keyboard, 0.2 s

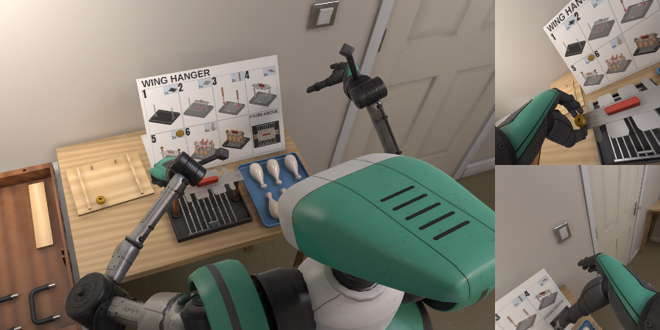R 265 826 1020, -61 64 47, 62 0 79, 96, tips 15 -12 123, 21 106 124, 4 106 125, -13 107 122, -28 104 102. L -107 1034 795, 1 100 1, 56 0 -83, 27, tips 15 -26 125, 24 -67 126, 6 -67 125, -10 -39 64, -21 -39 59. Base. Camera 1166, 6 76 65, 100 -8 0

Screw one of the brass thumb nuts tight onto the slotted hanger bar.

L> s1 q22 x10 thumb 0 -2 0 index 0 3 0 middle 0 1 0 ring 0 -1 1
